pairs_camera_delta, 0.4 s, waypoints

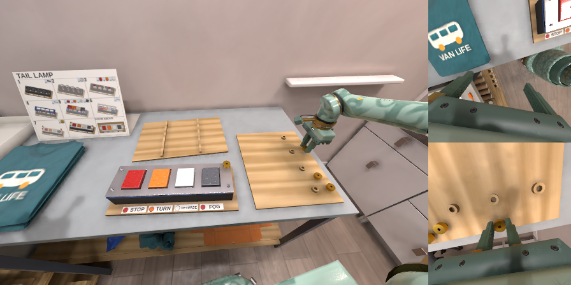R 392 20 609, 0 69 72, -7 -72 69, 25. L -507 96 259, 0 70 71, 89 33 -32, 110. Base. Head -14 46. Camera 1267, 0 -70 -72

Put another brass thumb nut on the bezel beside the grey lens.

R: position x=-40 y=-35 z=-64 rotation rx=-0.1 ry=+0.2 rz=-0.1 grip=-10 | L: position x=+0 y=+0 z=+0 rotation rx=+0.2 ry=-0.1 rz=-0.2 | base forward=+0 left=+0 turn_left=+0.0
